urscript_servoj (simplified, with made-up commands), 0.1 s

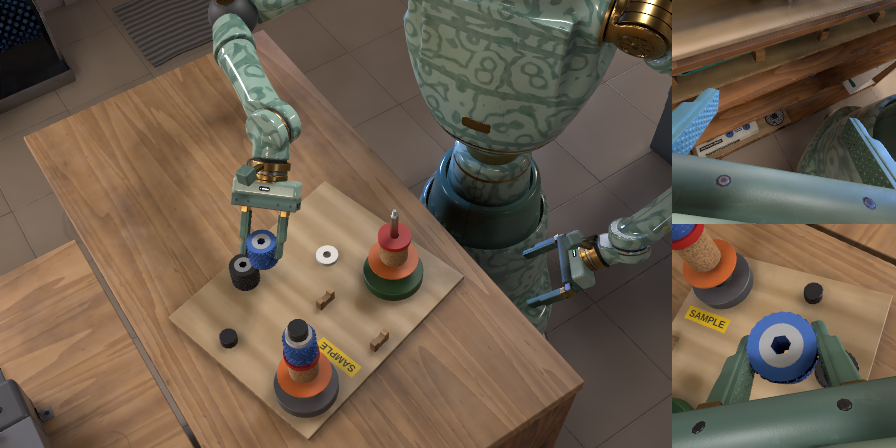R joints 79 46 -80 99 65 -62 -120, 628 -197 1009, 68 21 -70, 31 -95 1, 49. L joints -15 49 -27 105 98 -32 110, 291 203 737, 35 -70 -63, -91 -42 -4, 110. Torso joints 353. Base. Camera 1275 352 2196, -51 -31 -80, -48 88 -4
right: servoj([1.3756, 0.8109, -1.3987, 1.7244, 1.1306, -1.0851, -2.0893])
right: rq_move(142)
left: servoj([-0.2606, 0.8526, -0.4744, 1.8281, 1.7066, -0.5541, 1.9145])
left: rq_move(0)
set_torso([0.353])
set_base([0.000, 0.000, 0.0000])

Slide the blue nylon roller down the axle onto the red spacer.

right: servoj([1.4138, 0.8137, -1.3953, 1.8890, 1.1450, -1.2508, -1.9026])
right: rq_move(165)
left: servoj([-0.2609, 0.8529, -0.4744, 1.8284, 1.7057, -0.5537, 1.9151])
